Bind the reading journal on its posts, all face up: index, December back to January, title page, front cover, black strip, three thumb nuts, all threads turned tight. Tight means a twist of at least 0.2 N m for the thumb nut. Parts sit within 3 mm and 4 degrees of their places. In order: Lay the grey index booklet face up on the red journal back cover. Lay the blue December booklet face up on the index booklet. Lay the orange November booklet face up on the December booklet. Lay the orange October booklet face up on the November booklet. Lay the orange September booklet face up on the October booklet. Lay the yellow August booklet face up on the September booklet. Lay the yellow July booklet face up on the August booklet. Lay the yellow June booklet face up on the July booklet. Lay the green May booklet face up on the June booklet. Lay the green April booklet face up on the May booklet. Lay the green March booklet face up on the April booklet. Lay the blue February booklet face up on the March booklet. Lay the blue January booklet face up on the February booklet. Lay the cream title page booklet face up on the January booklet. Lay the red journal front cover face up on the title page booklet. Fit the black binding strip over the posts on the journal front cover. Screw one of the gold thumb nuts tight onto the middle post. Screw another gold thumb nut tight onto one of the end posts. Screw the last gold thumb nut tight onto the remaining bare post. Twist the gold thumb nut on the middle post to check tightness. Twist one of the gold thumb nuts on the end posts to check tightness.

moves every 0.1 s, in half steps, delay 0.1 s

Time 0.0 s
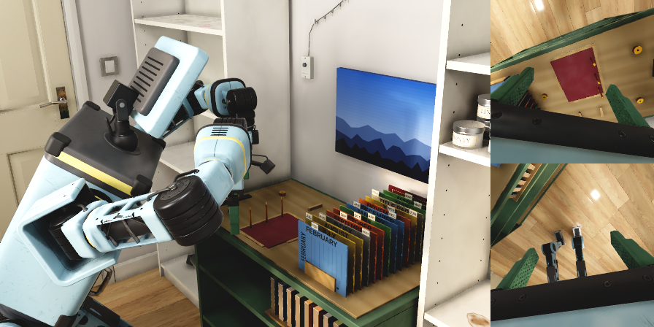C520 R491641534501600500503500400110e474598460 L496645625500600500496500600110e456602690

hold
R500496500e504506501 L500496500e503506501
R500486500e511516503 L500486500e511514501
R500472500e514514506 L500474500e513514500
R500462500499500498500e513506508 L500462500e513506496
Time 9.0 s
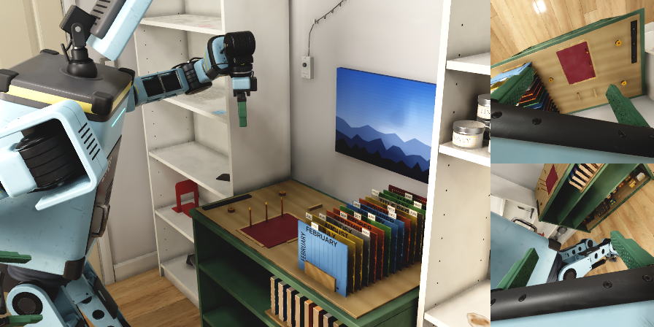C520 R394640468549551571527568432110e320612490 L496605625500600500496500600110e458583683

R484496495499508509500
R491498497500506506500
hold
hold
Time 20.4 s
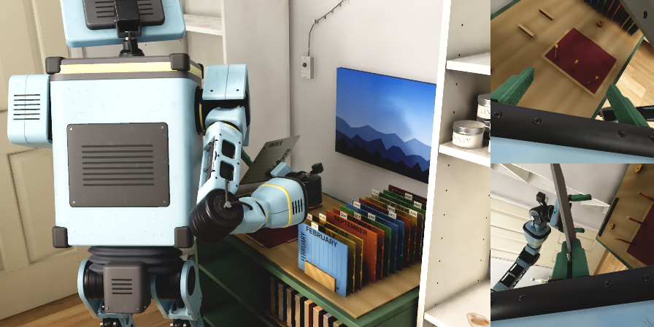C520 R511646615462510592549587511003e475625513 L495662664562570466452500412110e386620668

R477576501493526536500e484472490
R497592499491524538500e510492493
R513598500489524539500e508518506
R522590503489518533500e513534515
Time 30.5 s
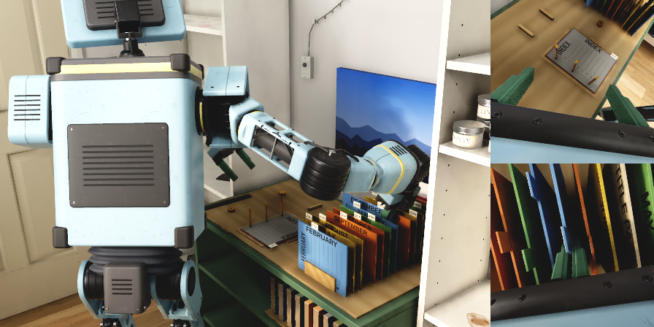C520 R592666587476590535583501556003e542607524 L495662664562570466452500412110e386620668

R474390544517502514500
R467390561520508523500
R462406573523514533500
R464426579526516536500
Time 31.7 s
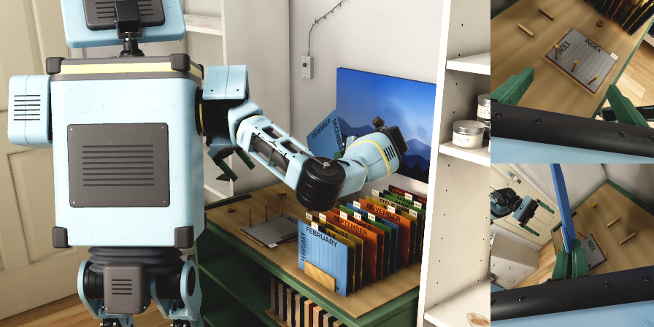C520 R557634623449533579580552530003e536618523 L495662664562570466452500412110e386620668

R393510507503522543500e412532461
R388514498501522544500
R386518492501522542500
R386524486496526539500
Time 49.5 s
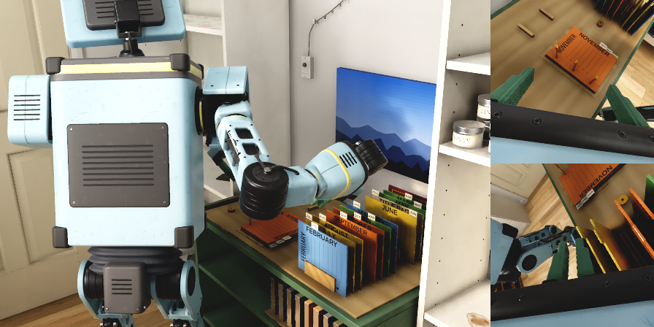C520 R553650576454577544588534532012e512611508 L495662664562570466452500412110e386620668

R603514507503476457500e557508522
R594522500501474458500e546510521
R584526494500472460500
R567526492498476467500
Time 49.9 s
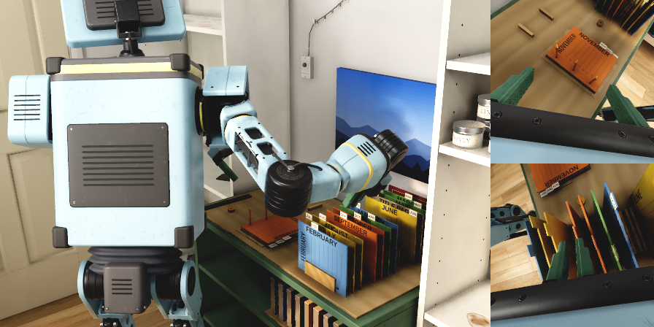C520 R572655576471588537586507551012e523612513 L495662664562570466452500412110e386620668

R547524489498480475500
R525514492500490485500
hold
R500500500499500498500
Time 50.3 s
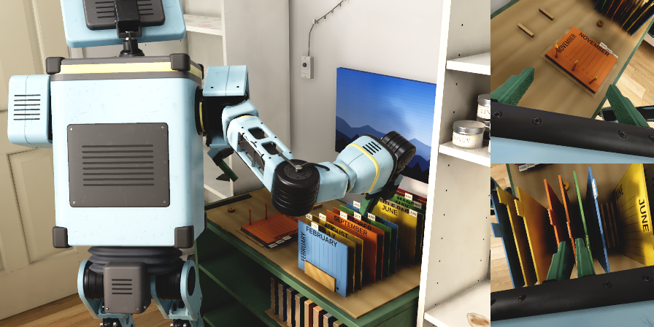C520 R577657575476591535583500556012e525612514 L495662664562570466452500412110e386620668

hold
R500502500
R500520500
R500540500
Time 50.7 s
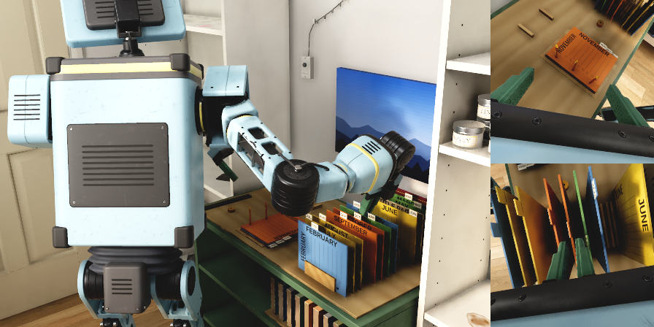C520 R577659575476591535583500556012e525613514 L495662664562570466452500412110e386620668

R500558500
R500566500
R499554498
R499536498
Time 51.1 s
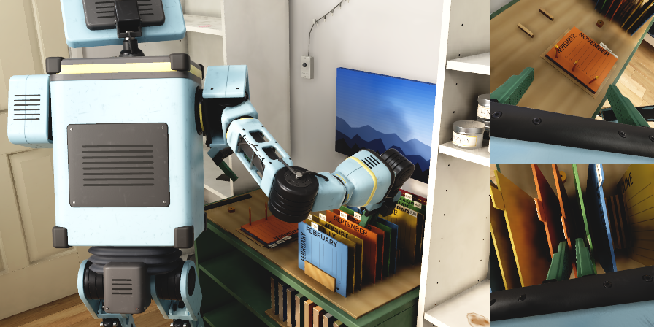C520 R576672575476591535583500556012e524618516 L495662664562570466452500412110e386620668

R500518500
hold
hold
R502498499500500500488
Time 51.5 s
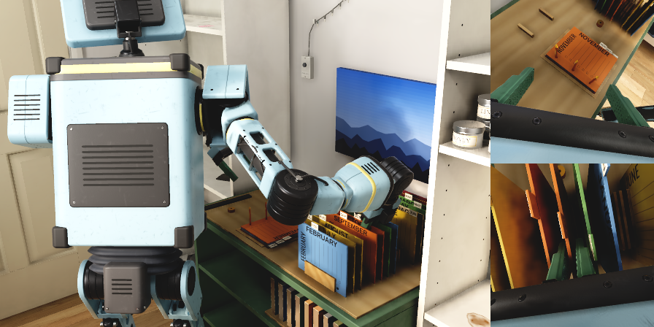C520 R576674575476591535583500556012e523619516 L495662664562570466452500412110e386620668

hold
R500500500
hold
R499500503
R493500511
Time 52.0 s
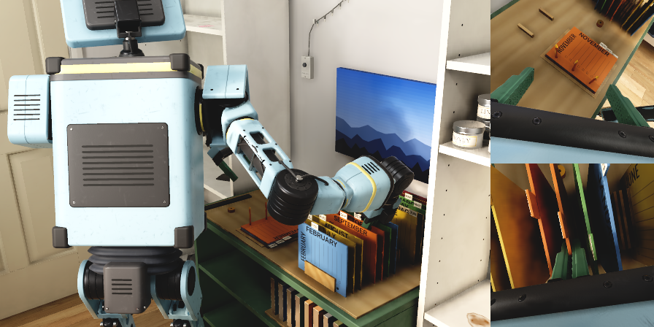C520 R576674575476591535583500556003e524618516 L495662664562570466452500412110e386620668

R488500521
R485498526
R483498526e494510502
R483500526e495516506
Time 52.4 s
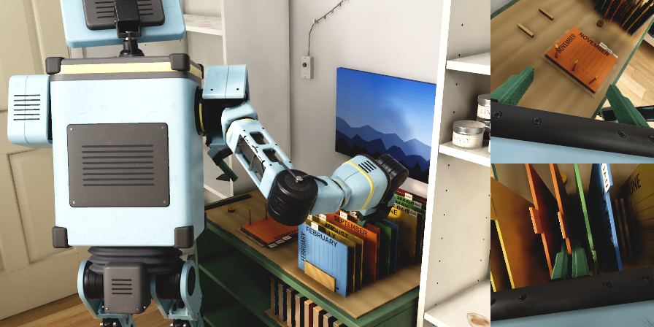C520 R573674580476591534583501556003e523620516 L495662664562570466452500412110e386620668

R484500524e497510503
R490498516
hold
hold
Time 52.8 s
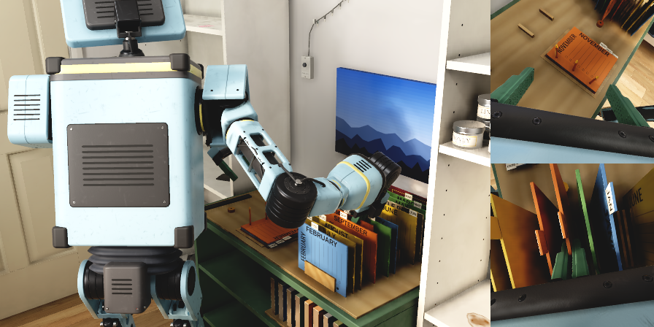C520 R571674583476591534583501556003e523621517 L495662664562570466452500412110e386620668

hold
R502500499502500499510
R502500499502500499509
hold
hold
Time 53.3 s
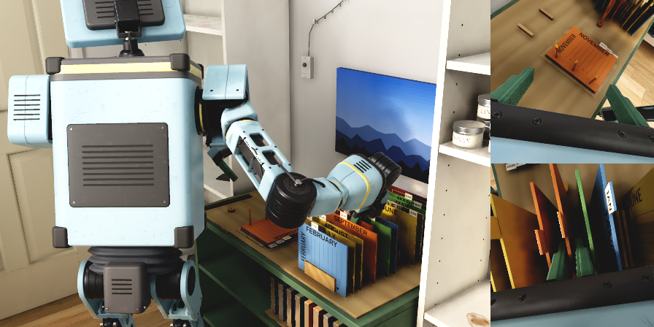C520 R571673583476590535583500556012e523621517 L495662664562570466452500412110e386620668

R503500495
R518500471
R532502450
R527502460
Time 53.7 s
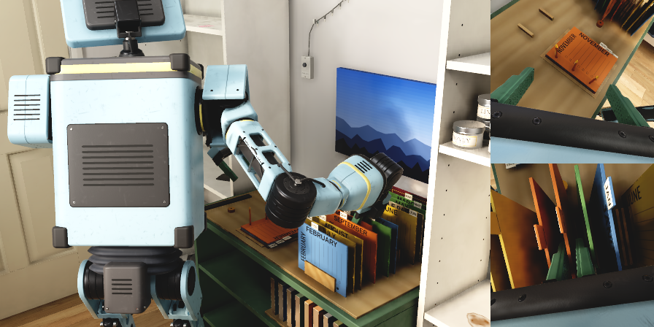C520 R574673579476590535583500556012e523620516 L495662664562570466452500412110e386620668

R513500481498500501488
R505500494
hold
hold
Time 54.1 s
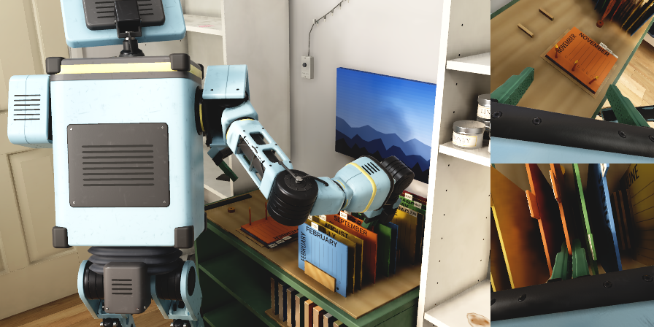C520 R576674575476591535583501556004e524619516 L495662664562570466452500412110e386620668

R500496500
R499476503
R495448510502500499500
R484416524508500504500
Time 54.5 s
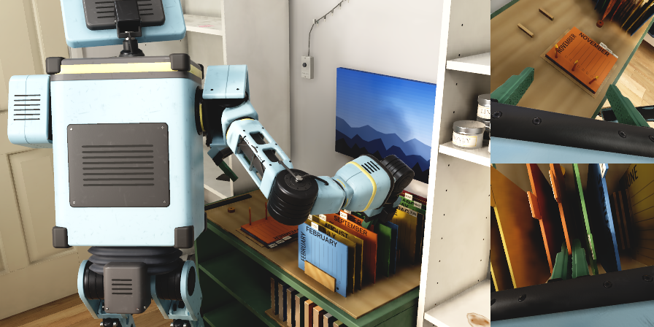C520 R576670575476591535583501556003e524617515 L495662664562570466452500412110e386620668

R476394537513502508500
R469392556519506521500
R467404567521510533500
R468422577523514539500e527512519
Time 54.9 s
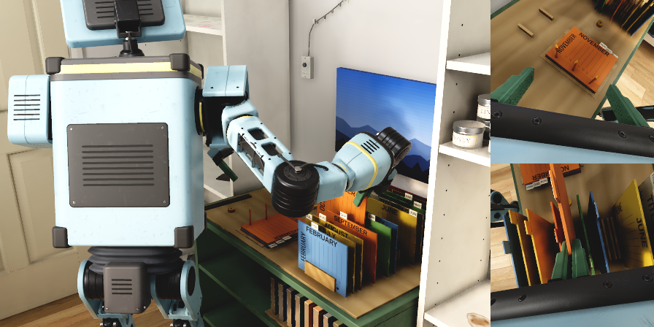C520 R571648584468583545584504553003e528612516 L495662664562570466452500412110e386620668

R470440579523518539500e522524522
R470456577523520539500
R466470572521520540500
R457482562517520541500
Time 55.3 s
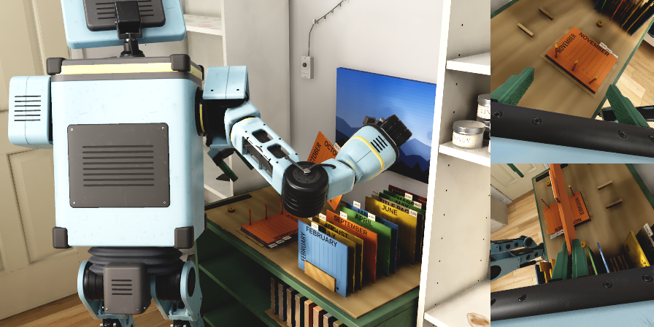C520 R564636601453563562587521544003e531618520 L495662664562570466452500412110e386620668

R446490555511520543500
R435496546509518543500
R427500540509518543500e450540495
R420504532507520542500e431540488
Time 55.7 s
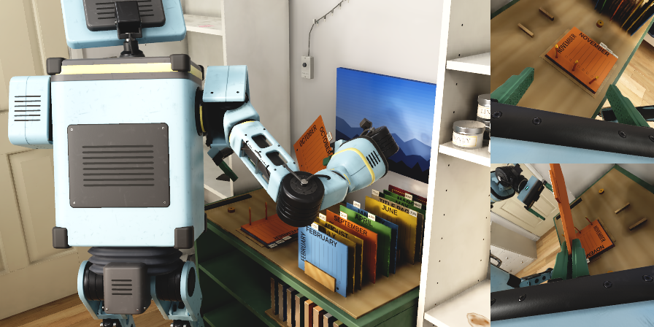C520 R551634612446541574582546534003e524625519 L495662664562570466452500412110e386620668

R412508526507520542500
R407516517505522542500
R405520511501522542500
R406524507498524539500e379506482
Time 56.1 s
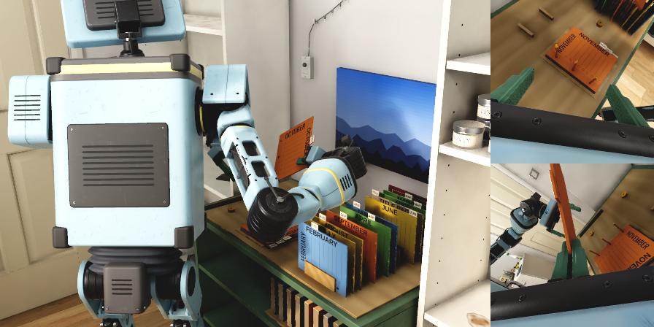C520 R529637618450519585566572522003e503630515 L495662664562570466452500412110e386620668

R410530501495526537500e365502490
R423538495493528538500e369488496
R437548493493528536500e389470495
R453562492493528536500e429454487
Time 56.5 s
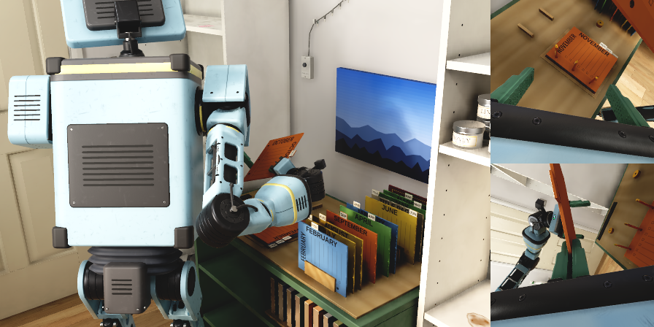C520 R512646618465511593545589507003e476628514 L495662664562570466452500412110e386620668

R472574492493528536500e470458486
R492594494491526538500e498484492
R508604498491522538500e504520511
R519594500491516532500e508538518
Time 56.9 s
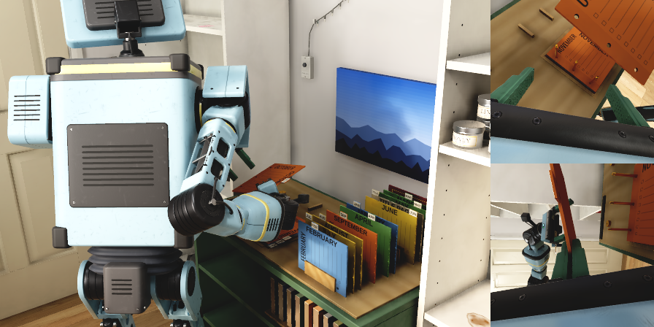C520 R509662617480509597522598496003e472625513 L495662664562570466452500412110e386620668

R524572503493510525500
R515540501496504514500
hold
R500500500
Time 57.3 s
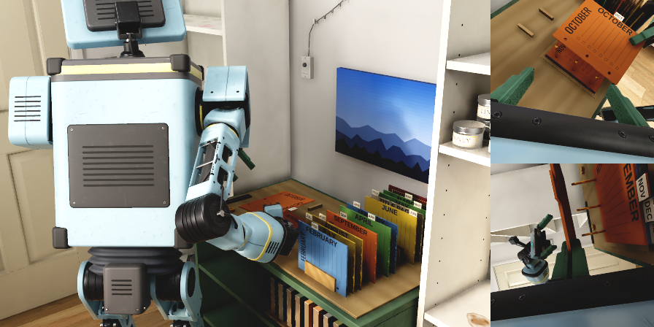C520 R512675617484510598506599491003e475630515 L495662664562570466452500412110e386620668

hold
R501500504502500499500
R503502516
R504506526
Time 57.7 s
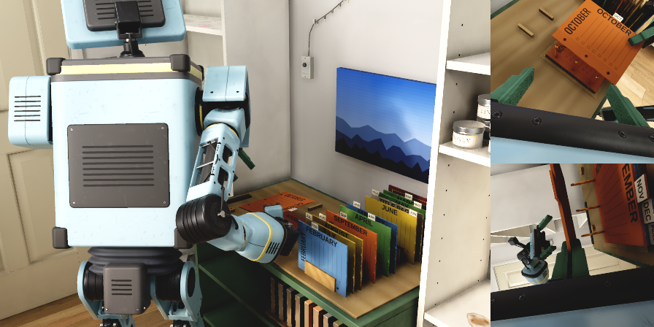C520 R512675619484509598506599491003e475631516 L495662664562570466452500412110e386620668

R503510524
R502512514500498500500
R500514506
R501516502
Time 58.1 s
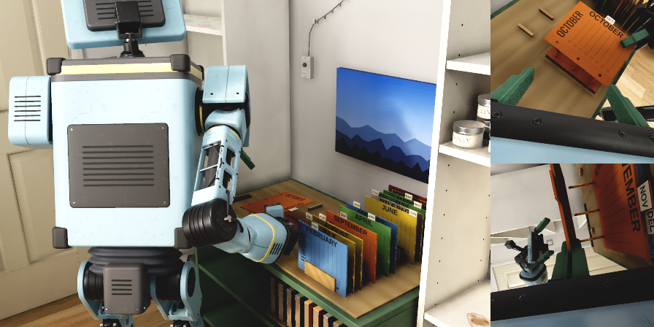C520 R513678622483510598506599491003e478634517 L495662664562570466452500412110e386620668

R500520500
R499522498
hold
R500504500
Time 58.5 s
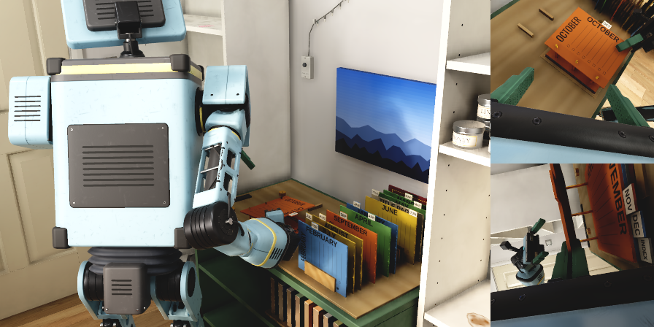C520 R513682622484510598506599491003e478636519 L495662664562570466452500412110e386620668

hold
hold
R500522500495500497500e495506506
R500540500489500493500
R500538500489500493500
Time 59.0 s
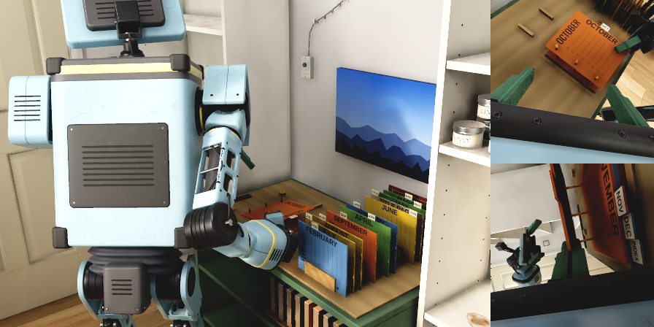C520 R513686622484514598508599488003e478637520 L495662664562570466452500412110e386620668

R500526500492500496510
R500512500497500497509
hold
hold
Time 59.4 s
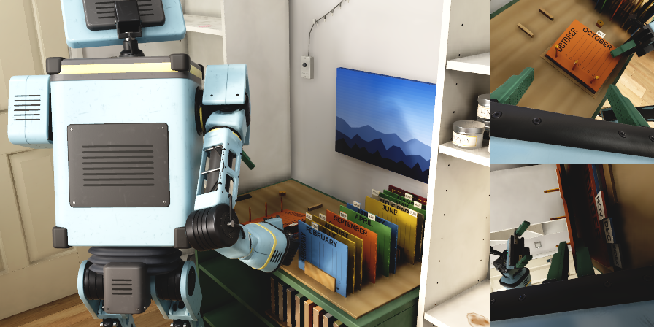C520 R513690622484517597511598485012e479638520 L495662664562570466452500412110e386620668

R496500499500498500500
R478500490499488503500
R459500477497476505500
R448500468495466506500e532480482
